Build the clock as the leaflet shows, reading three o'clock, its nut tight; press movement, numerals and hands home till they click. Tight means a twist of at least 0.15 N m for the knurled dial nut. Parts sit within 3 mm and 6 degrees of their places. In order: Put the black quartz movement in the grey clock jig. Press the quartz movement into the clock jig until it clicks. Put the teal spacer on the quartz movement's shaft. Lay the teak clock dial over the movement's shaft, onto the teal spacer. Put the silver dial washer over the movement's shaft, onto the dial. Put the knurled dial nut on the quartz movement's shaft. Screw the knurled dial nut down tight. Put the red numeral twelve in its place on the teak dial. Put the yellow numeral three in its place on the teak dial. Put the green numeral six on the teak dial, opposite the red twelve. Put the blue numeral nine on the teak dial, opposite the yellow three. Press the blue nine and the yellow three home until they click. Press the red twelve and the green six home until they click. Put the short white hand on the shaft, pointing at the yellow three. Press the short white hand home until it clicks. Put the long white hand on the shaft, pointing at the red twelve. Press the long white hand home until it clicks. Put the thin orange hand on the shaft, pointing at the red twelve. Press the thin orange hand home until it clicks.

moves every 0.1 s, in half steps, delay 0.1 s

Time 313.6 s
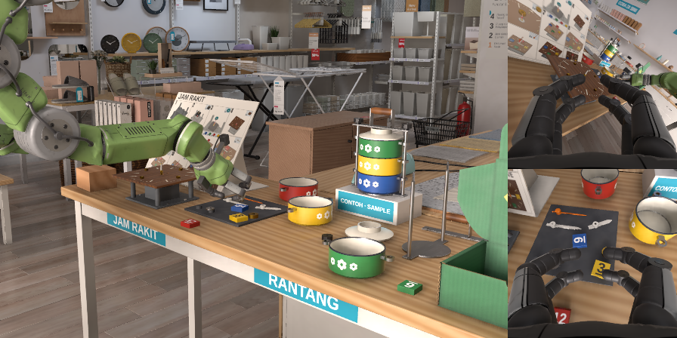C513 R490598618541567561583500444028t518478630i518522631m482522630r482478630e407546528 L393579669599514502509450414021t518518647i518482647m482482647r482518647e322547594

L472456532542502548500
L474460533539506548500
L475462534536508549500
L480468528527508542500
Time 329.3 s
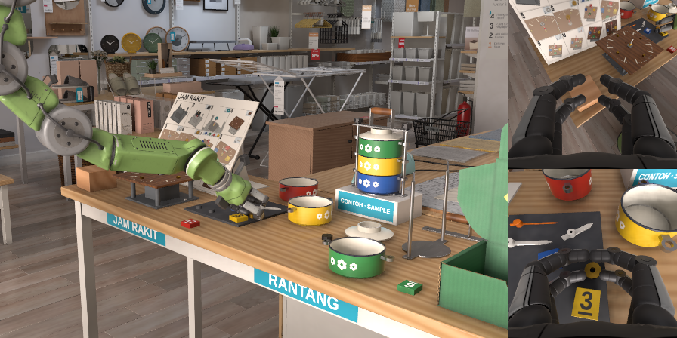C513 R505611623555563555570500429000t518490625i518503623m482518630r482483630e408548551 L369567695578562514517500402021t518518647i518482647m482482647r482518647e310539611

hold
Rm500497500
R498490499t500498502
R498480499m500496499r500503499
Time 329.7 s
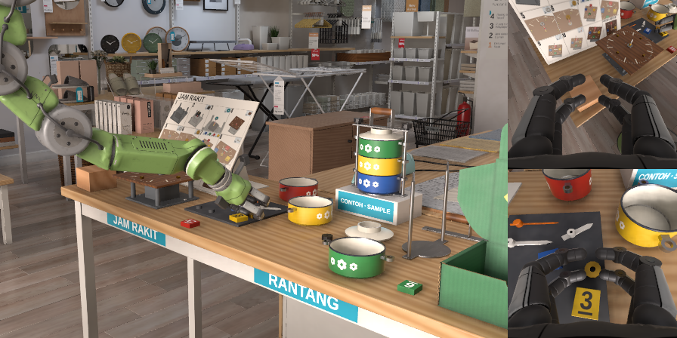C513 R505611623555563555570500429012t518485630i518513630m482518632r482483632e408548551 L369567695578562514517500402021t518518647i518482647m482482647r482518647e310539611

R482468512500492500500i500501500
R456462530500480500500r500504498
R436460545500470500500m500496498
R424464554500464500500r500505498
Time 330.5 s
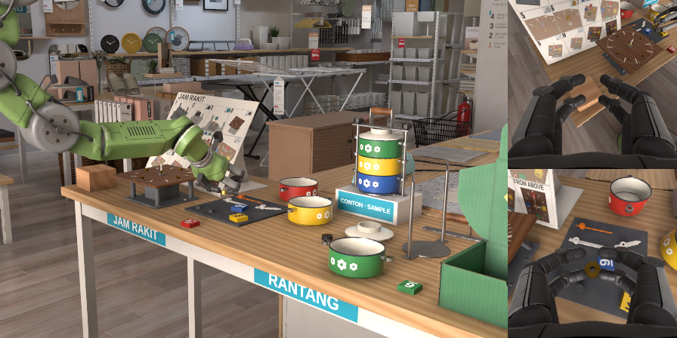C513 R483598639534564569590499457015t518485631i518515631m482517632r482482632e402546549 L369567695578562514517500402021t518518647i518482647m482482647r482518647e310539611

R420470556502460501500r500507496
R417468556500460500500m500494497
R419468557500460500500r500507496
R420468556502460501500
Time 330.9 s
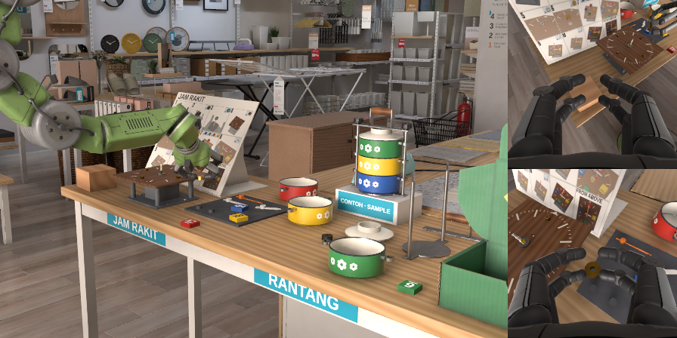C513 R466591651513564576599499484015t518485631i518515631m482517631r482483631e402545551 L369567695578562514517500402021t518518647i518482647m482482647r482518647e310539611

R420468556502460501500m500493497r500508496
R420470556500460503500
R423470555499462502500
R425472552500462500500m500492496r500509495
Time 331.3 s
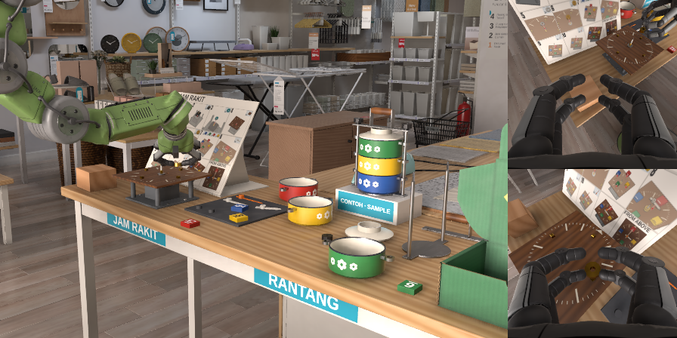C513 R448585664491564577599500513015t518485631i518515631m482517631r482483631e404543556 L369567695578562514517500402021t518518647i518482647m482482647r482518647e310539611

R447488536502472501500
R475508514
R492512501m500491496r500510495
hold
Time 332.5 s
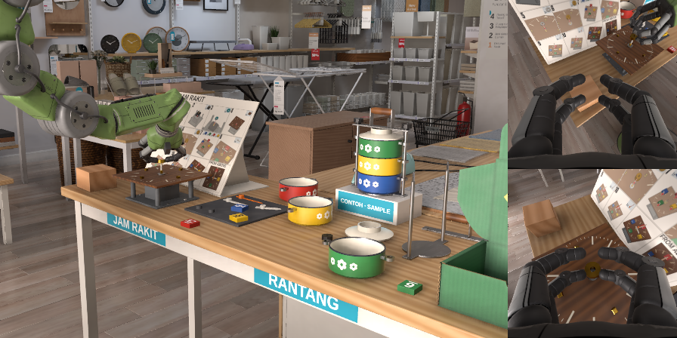C513 R436586672476563573595500531015t518485631i518515631m482517631r482483631e407542563 L369567695578562514517500402021t518518647i518482647m482482647r482518647e310539611

R501524498m500488494
R500516500r500513493
R500512497m500488494
Rm500488494
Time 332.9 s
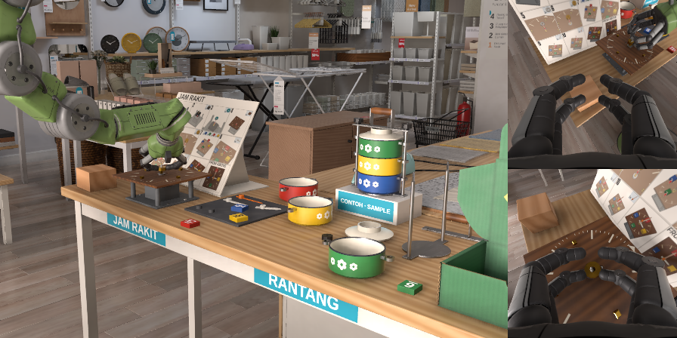C513 R437591672476563574595500531015t518485631i518515631m482517631r482483630e407543563 L369567695578562514517500402021t518518647i518482647m482482647r482518647e310539611

R500510497
Rm500487494r500514494
hold
hold
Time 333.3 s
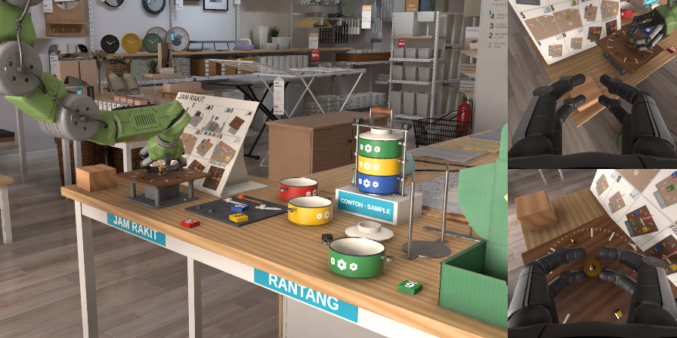C513 R437593671476563573595500531015t518485631i518515631m482517631r482483631e407543563 L369568695578562514517500402021t518518647i518482647m482482647r482518647e310539611

Rm500487493r500514493
hold
R498500499500508500500r500515492
R498500499500522500500m500486493
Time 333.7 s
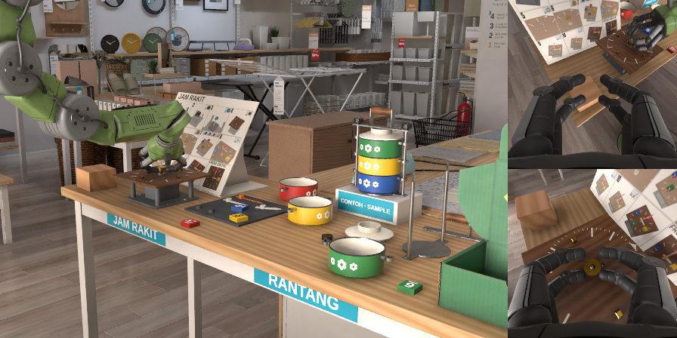C513 R437593671476563574595500530015t518485631i518515631m482517631r482483631e407543563 L369567695578562514517500402021t518518647i518482647m482482647r482518647e310539611

R500500500500538500500
R500502500500552500500e461512465
R500502500500558500500
R500502500500560500500r500516492
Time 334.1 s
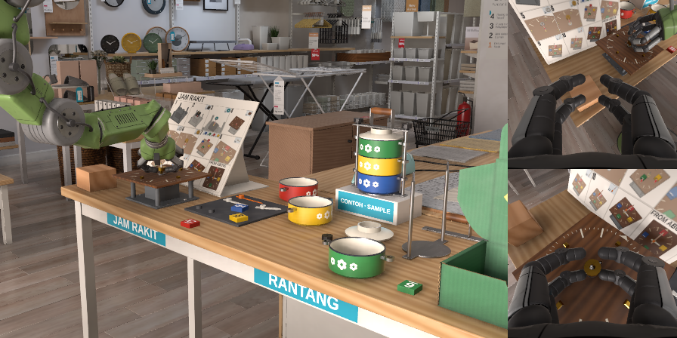C513 R438593671500564577600500500015t518485631i518515631m482517631r482483631e401545557 L369567695578562514517500402021t518518647i518482647m482482647r482518647e310539611

R500502500500562500500
R500502500501562498500m500485492r500516491
R501502498501560498500
R501502498500560500500
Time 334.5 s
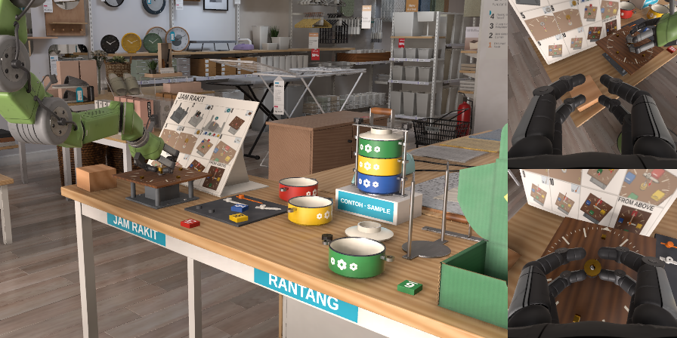C513 R439593671533564569590500456015t518485631i518515631m482517631r482483631e396544554 L369567695578562514517500402021t518518647i518482647m482482647r482518647e310540611

R503502500500554500500m500484492
R503500500501542498500r500517491
R503500500501524498500
Rm500483491
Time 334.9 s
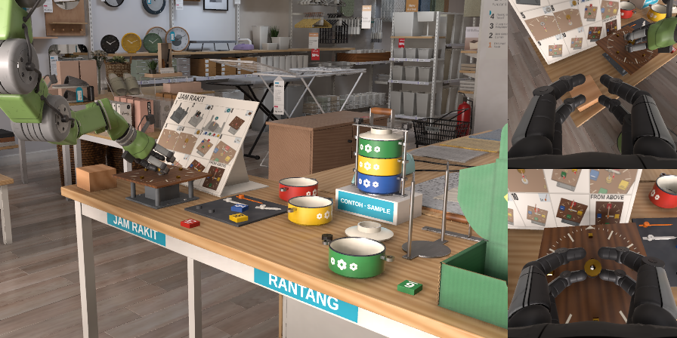C513 R439593671555564554570500429015t518485631i518515631m482518631r482484630e394544560 L369567695578562514517500402021t518518647i518482647m482482647r482518647e310540611

R503500500
R503500500500502500500
Rm500482490
hold
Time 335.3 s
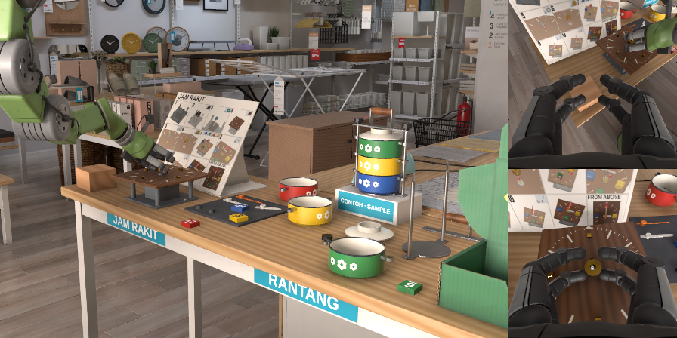C513 R439593671556564553568500427015t518485631i518515631m482518631r482484630e394544562 L369567695578562514517500402021t518518647i518482647m482482647r482518647e310540611

Rt500499500i500501500m500483490r500516492
Rt500493500i500507500m500489491r500510493
R503498500t500491500i500509500m500493492r500506494
Ri500508500m500494492r500504494
R501496498m500496494r500503495
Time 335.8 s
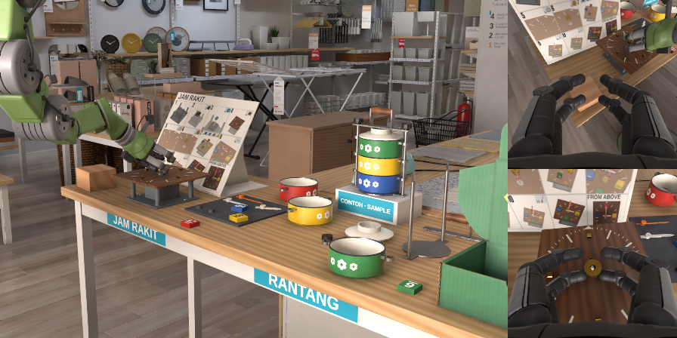C513 R439593671556564553568500427026t518479631i518521631m482517629r482483630e394544562 L369567695578562514517500402021t518518647i518482647m482482647r482518647e310540611

Rm500497497r500502497
Rm500499498r500501498
R500498497498484503500m500500499r500500499
R500498500493462507500m500501501r500499500
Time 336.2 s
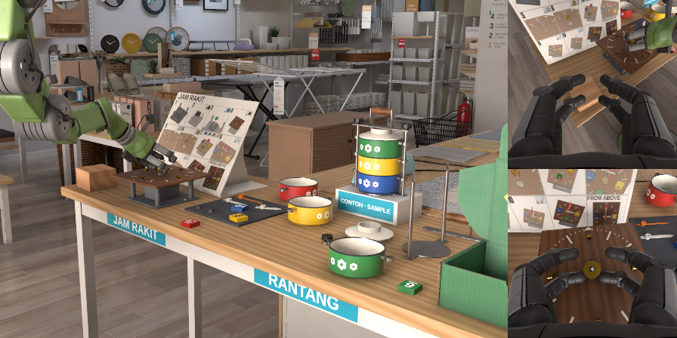C513 R440592671556564553568500427034t518475631i518525631m482517626r482482627e394544562 L369567695578562514517500402021t518518647i518482647m482482647r482518647e310540611

R500498500489444509500m500503502r500498501
R500500500484430508500m500506504r500495503e521492495
R500500503481420509500m500506504r500494504
R496500505478408506500m500505503
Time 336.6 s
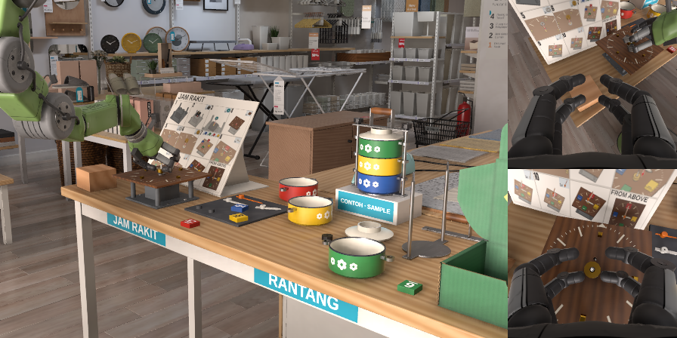C513 R439593671530572563591499458034t518475631i518525631m482520628r482480628e397542558 L369567695578562514517500402021t518518647i518482647m482482647r482518647e310540611

R494498505476398502500
R490498503474394498500r500499500
R490498500473392493500
R491498496475392487500
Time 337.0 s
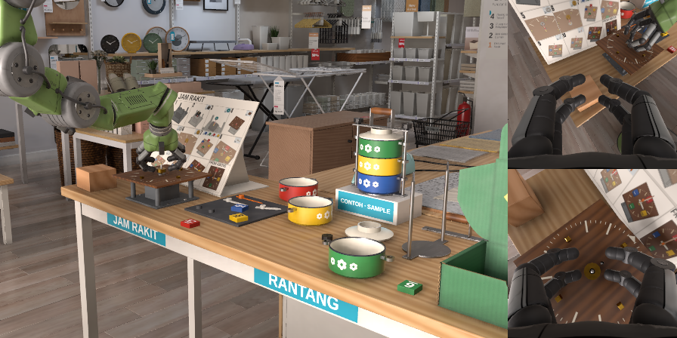C513 R436594672485583554596499528034t518475631i518525631m482525630r482475631e408536571 L369567695578562514517500402021t518518647i518482647m482482647r482518647e310540611

R490498493478394482500
R490498490482396480500
R491500489486396475500
R491500486493396473500
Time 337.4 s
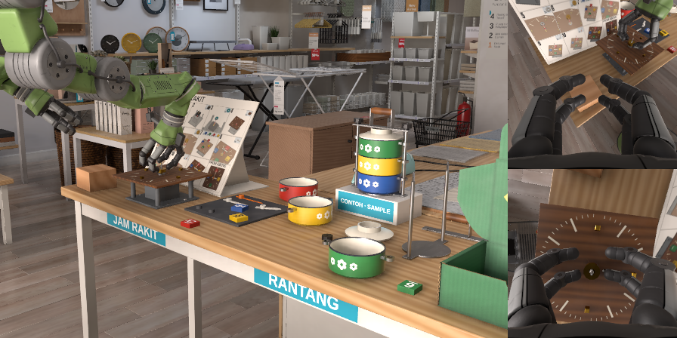C513 R434594671466592519546499589034t518475631i518525631m482525631r482475631e419524591 L369568695577562514517500402021t518518647i518482647m482482647r482518647e310540611

R495500484498396472500
R499500484503396472500
R502502484509398474500e469532495 Le500498503
R503504482514398478500
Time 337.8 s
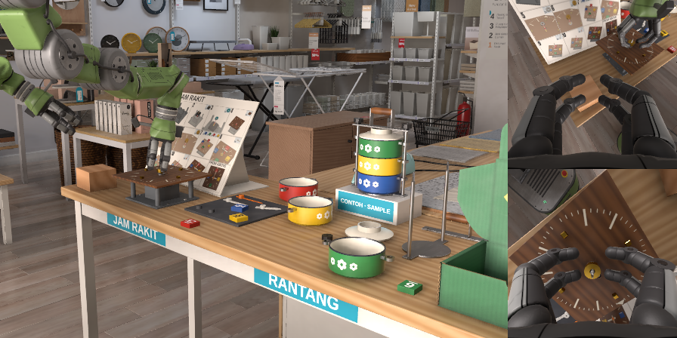C513 R433595668482598495469499595034t518475631i518525631m482525631r482475631e416521600 L369567695578562514517500402021t518518647i518482647m482482647r482518647e310540611

R507502483517396480500
R512500487514396488500
R514502491507396493500
R516500495504396498500
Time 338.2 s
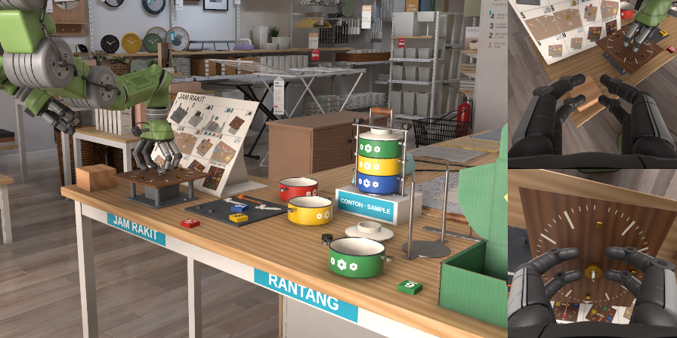C513 R435596665499600499411499546034t518475631i518525631m482525631r482475631e410531593 L369567695578562514517500402021t518518647i518482647m482482647r482518647e310539611

R515500496500396500500
R516498502500396500500
R515498503500396500500
R514498505500396500500
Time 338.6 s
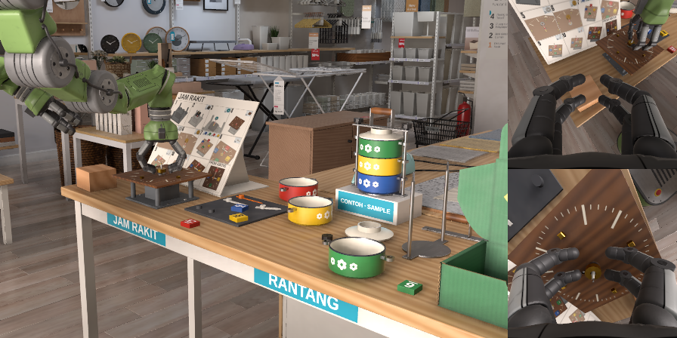C513 R439596665500600500405500469034t518475631i518525631m482525631r482475631e411533592 L369568695578562514517500402021t518518647i518482647m482482647r482518647e310539611

R511498508500396500500
R507498510503396500500
R506498512503402500500
R504498508500420500500
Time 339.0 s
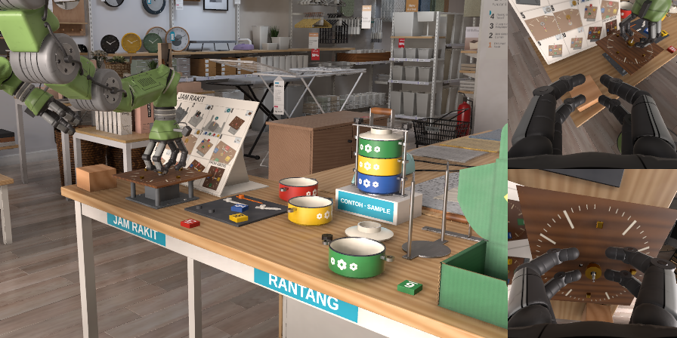C513 R441596667500600500454500411034t518475631i518525631m482525631r482475631e413532595 L369567695578562514517500402021t518518647i518482647m482482647r482518647e310539611

R502498504500444500500
R499500502500470500500
R500498500
R500498497
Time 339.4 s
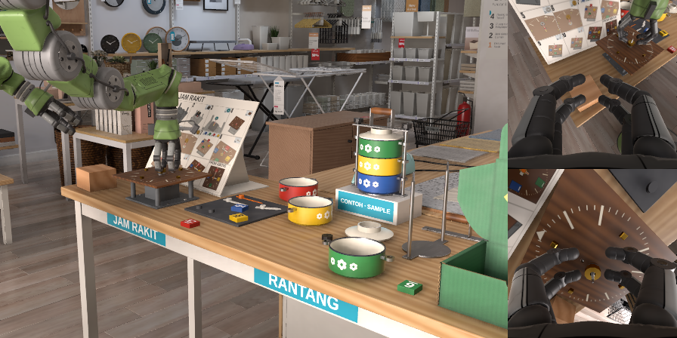C513 R442596669500600500497500400034t518475631i518525631m482525631r482475631e413531597 L369567695578562514517500402021t518518647i518482647m482482647r482518647e310539611

hold
Rt500504500i500496500m500497500r500503500
Rt500505500i500495500m500495500r500505500
Ri500495500m500495500r500505500
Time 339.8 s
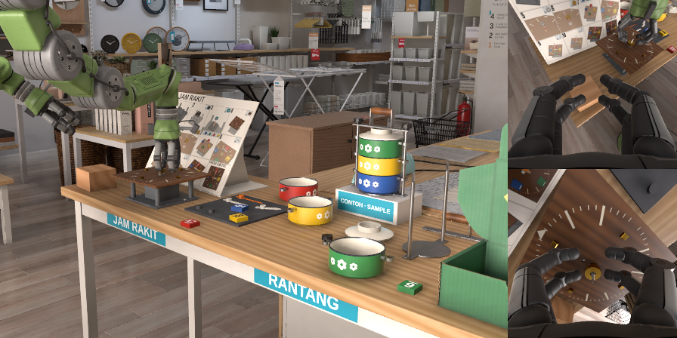C513 R442596669500600500497500400030t518477631i518523631m482524631r482476631e414531597 L369567695578562514517500402021t518518647i518482647m482482647r482518647e310539611

Rt500503500i500495500m500495500r500505500
Ri500495500m500495500r500505500
Rt500502500
Rt500503500m500500499r500501500
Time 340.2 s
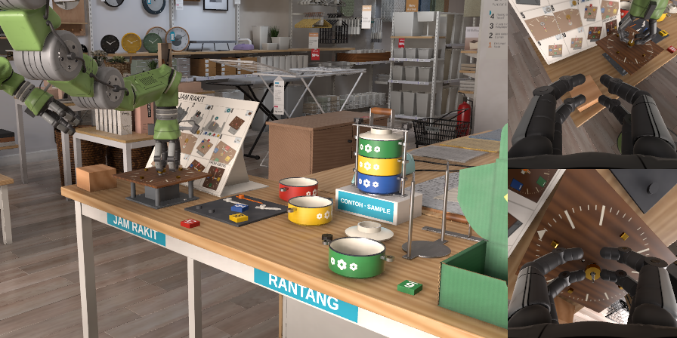C513 R442596669500600500497500400020t518481631i518517631m482518631r482482631e414531597 L369567695578562514517500402021t518518647i518482647m482482647r482518647e310539611

Rt500501498i500495497m500494497r500505497
hold
Rt500502499i500495498m500493498r500507498
R500498497500506500500t500502500
R499498494500526500500
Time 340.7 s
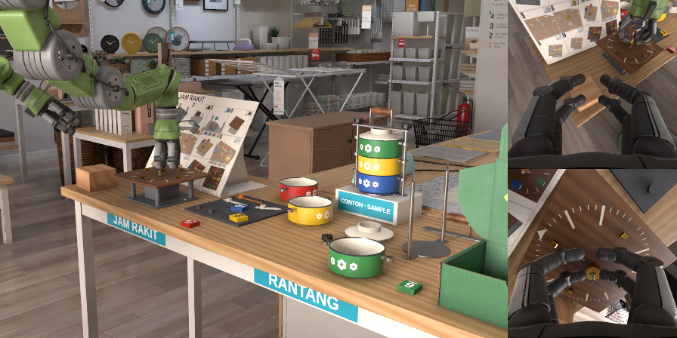C513 R442596669500600500497500400013t518483629i518512628m482518630r482483630e414531597 L369567695578562514517500402021t518518647i518482647m482482647r482518647e310539611

R498500489500550500500t500500501i500505502m500498500r500501500
R496500485500580500500
R492500484500602500500m500497500
R489500485500610500500i500502501
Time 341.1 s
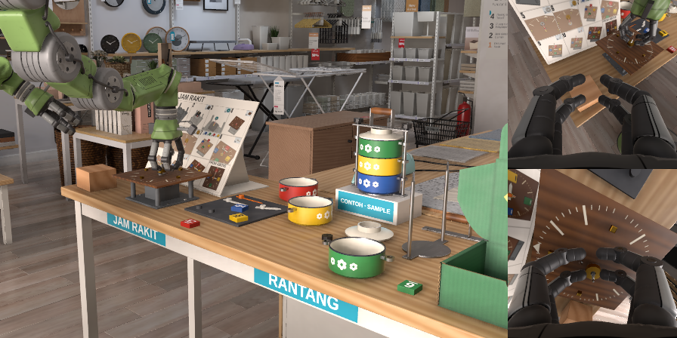C513 R442596667500600500461500408014t518484630i518514630m482518631r482483631e413532595 L369567695578562514517500402021t518518647i518482647m482482647r482518647e310539611

R487500488500612500500m500496499r500502499
R484500491498612499500
R482500494498614499500m500495499
R484502498500614500500
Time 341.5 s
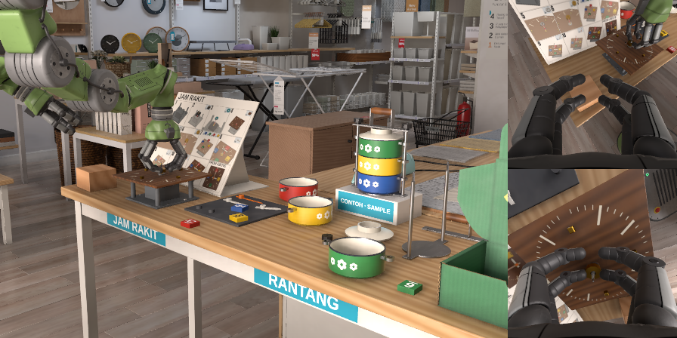C513 R439596664500600500406500466016t518484630i518516630m482518631r482483631e411532592 L369567695578562514517500402021t518518647i518482647m482482647r482518647e310539611

R483502503500614500500
R485500504500612500500m500495498r500503499
R487502508500612500500m500494498
R490502510499612502500
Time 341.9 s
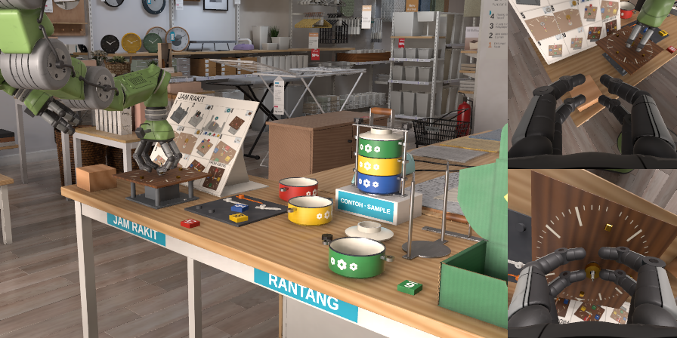C513 R435595665500600500412500548016t518484630i518516631m482517631r482483631e409530592 L369567695578562514517500402021t518518647i518482647m482482647r482518647e310539611

R493500513499614502500
R497500515500614500500r500504499
R499502514500614500500m500494498
R504502515500614500500r500505499
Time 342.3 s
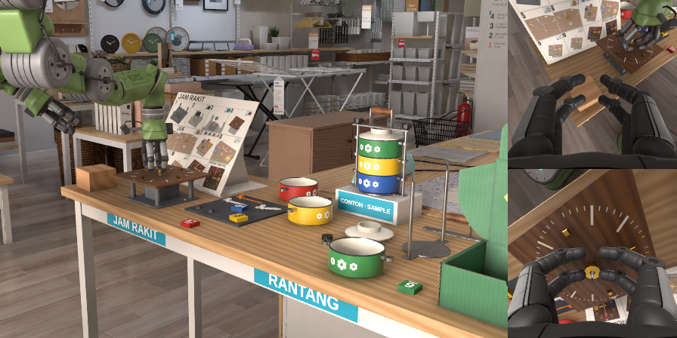C513 R433596668500600500477500597016t518484630i518516631m482517631r482482631e409526595 L369567695578562514517500402021t518518647i518482647m482482647r482518647e310539611

R507502515500612500500m500494498
R511502513502612501500r500506499
R513502509502612501500m500494498
R515502506500612500500r500507498
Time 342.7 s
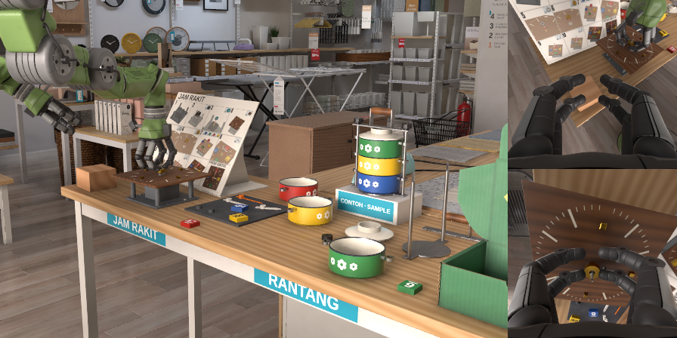C513 R434596672500600500558500582016t518484630i518516631m482516631r482482631e410520599 L369567695578562514517500402021t518518647i518482647m482482647r482518647e310539611

R516502505500612500500
R519502501500612500500r500508498
R518502498501612498500m500494497
R519502494501612498500
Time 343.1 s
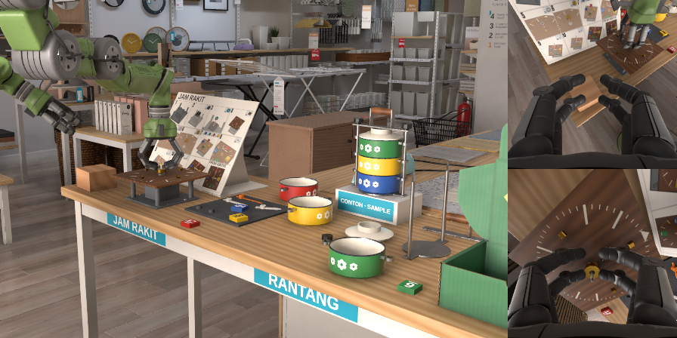C513 R437596673500600499599501512016t518484630i518516631m482517631r482482631e413514602 L369567695578562514517500402021t518518647i518482647m482482647r482518647e310539611

R517502490501612498500
R517502487500612500500m500493497r500509497
R513502485500608500500
R509502487501588498500
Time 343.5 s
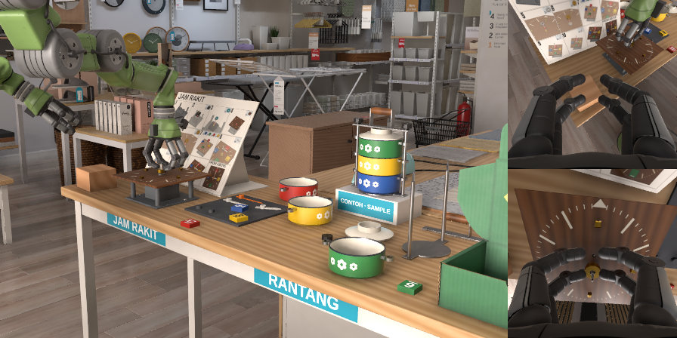C513 R440596672500600500575500434016t518484630i518516631m482517631r482483631e415510603 L369567695578562514517500402021t518518647i518482647m482482647r482518647e310539611

R505502489501562498500m500492496
R505502494500532500500
Rr500509496
hold
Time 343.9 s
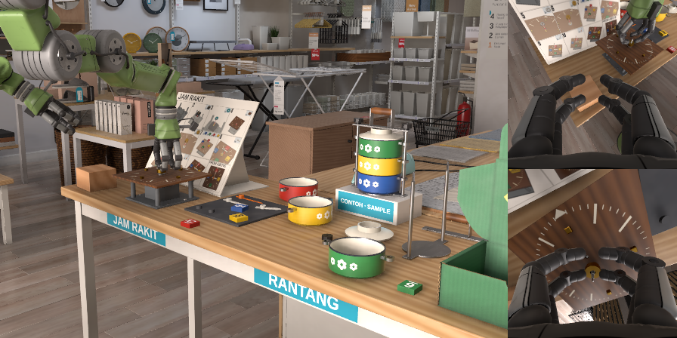C513 R442596670500600500536500407016t518484630i518516631m482517631r482483631e415511601 L369567695578562514517500402021t518518647i518482647m482482647r482518647e310539611

Rm500491496
Rt500496500i500504500m500494496r500506496
Rt500491500i500509500m500501496r500499497e498510499
Rm500502496r500497497
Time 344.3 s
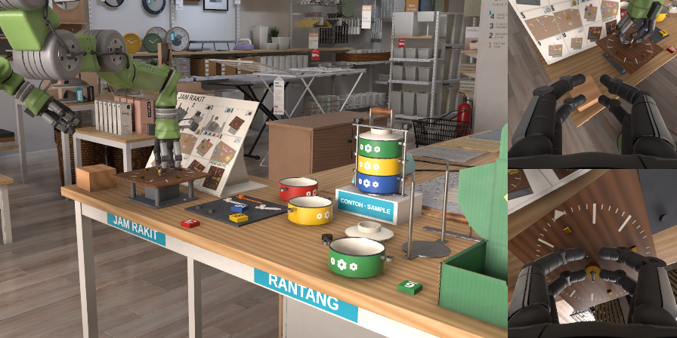C513 R442596670500600500536500407020t518482630i518518631m482518631r482483631e415511601 L369567695578562514517500402021t518518647i518482647m482482647r482518647e310539611

Rm500503498r500496498
Rm500505501r500495500
Rm500505503r500495502
Rm500504503r500496502
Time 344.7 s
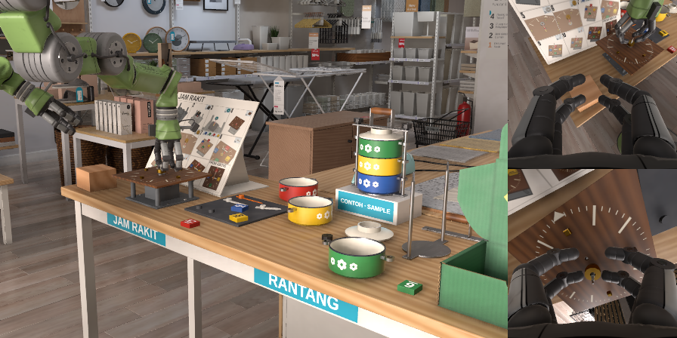C513 R442596671500600500536500407033t518475630i518525631m482521628r482479628e415512601 L369568695578562514517500402021t518518647i518482647m482482647r482518647e310540611

Rm500503502r500497502
hold
R500498497
R500498497500494500500
R497498500500474500500
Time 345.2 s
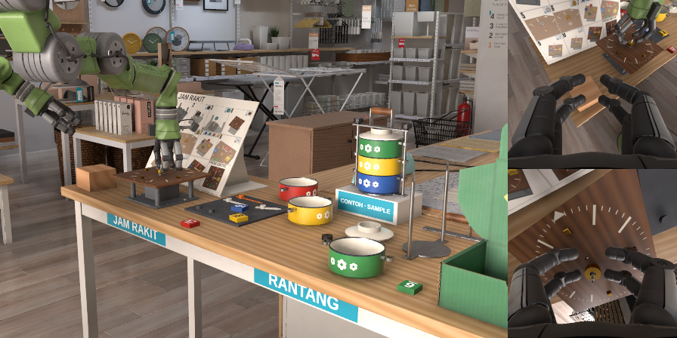C513 R442596671500600500536500407034t518475630i518525631m482525631r482475631e415512601 L369567695578562514517500402021t518518647i518482647m482482647r482518647e310540611

R495498504500450500500
R491498506500422500500
R489498509500400500500
R487498508500390500500
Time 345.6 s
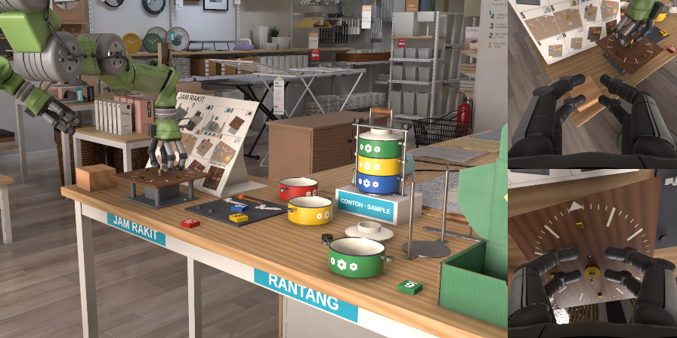C513 R441596672500600500567500426034t518475630i518525631m482525631r482475631e414513602 L369567695578562514517500402021t518518647i518482647m482482647r482518647e310540611

R485498504502388501500
R481500499502390501500
R482500494500388500500
R483498493500388500500
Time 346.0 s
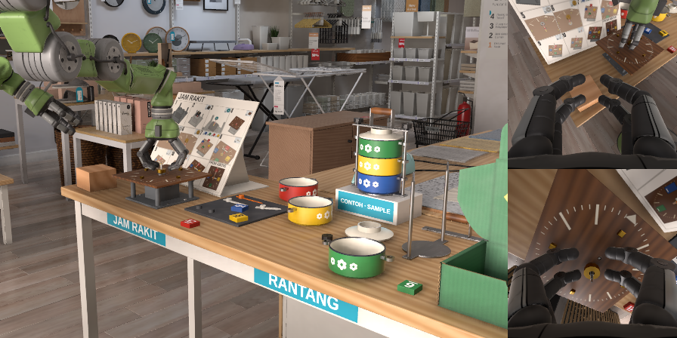C513 R438596673500600500600500499034t518475630i518525631m482525631r482475631e413516602 L369568695578562514517500402021t518518647i518482647m482482647r482518647e310540611

R485498489500390500500
R488500486502388501500
R489498485502388501500
R493498483500388500500
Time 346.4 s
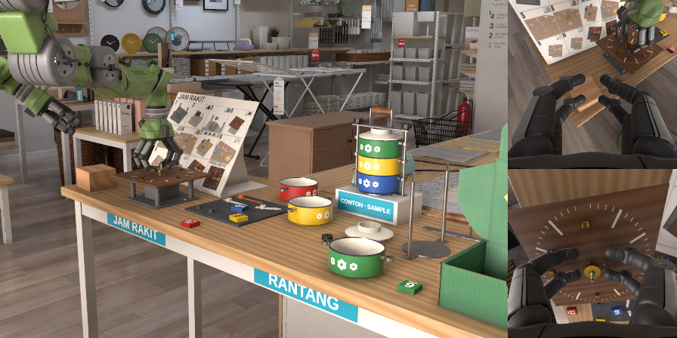C513 R434596672500600500567500574034t518475630i518525631m482525631r482475631e410520599 L369567695578562514517500402021t518518647i518482647m482482647r482518647e310540611

R496498482500390500500
R498500482500388500500
R502500480500388500500
R506500482500390500500
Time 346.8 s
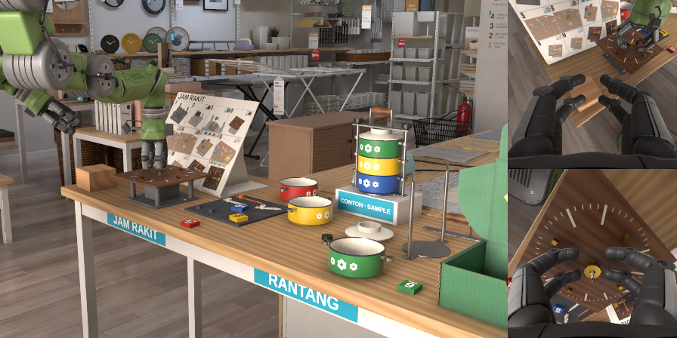C513 R433596668500600501489500599034t518475630i518525631m482525631r482475631e409525595 L369567695578562514517500402021t518518647i518482647m482482647r482518647e310540611

R509498484500388500500
R512500484498388499500
R514498488500390500500
R515498493500390500500
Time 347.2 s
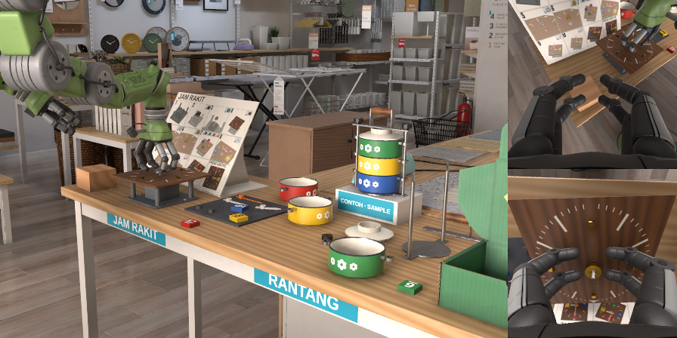C513 R435596665500600500419500558034t518475630i518525631m482525631r482475631e409529592 L369567695578562514517500402021t518518647i518482647m482482647r482518647e310540611

R516498495500388500500
R517498497500388500500
R516498502501388498500
R515498506501390498500
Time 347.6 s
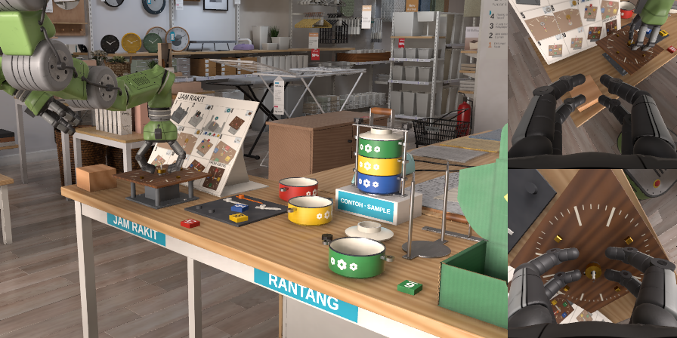C513 R439596664500600500402499479034t518475630i518525631m482525631r482475631e411531592 L369567695578562514517500402021t518518647i518482647m482482647r482518647e310540611

R514500508500390500500
R510498510500388500500
R506498512500392500500
R505498511501414498500
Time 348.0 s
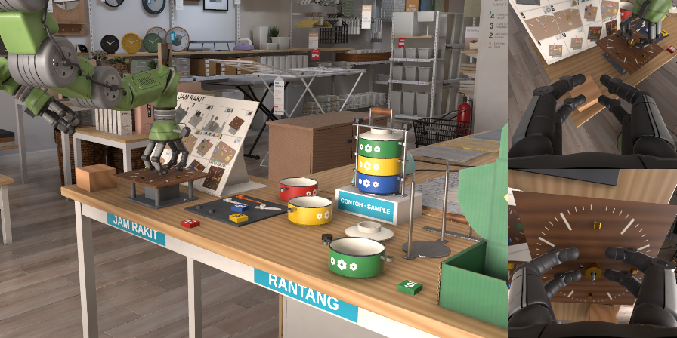C513 R442596667500600500450500413034t518475630i518525631m482525631r482475631e413530595 L369567695578562514517500402021t518518647i518482647m482482647r482518647e310540611

R503498507503440500500
R499498502500468500500
R498498499500490500500
R500498497
